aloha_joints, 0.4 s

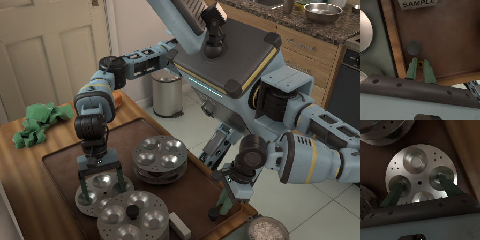R joints 128 1 -95 55 -77 70 -19, 641 64 23, 10 31 -94, 95 -31 0, 94. L joints 124 86 -87 137 -96 75 27, 410 331 20, 30 -14 -95, -43 -90 0, 16. Torso joints 307. Base. Camera 911 746 796, -52 -62 -59, -77 64 0
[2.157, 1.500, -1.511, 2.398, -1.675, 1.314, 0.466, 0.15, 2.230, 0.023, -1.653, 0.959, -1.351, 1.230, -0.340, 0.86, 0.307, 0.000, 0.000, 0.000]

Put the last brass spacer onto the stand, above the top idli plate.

[2.176, 1.496, -1.485, 2.396, -1.641, 1.344, 0.464, 0.00, 2.237, 0.050, -1.663, 1.007, -1.362, 1.216, -0.275, 0.86, 0.307, 0.000, 0.000, 0.000]
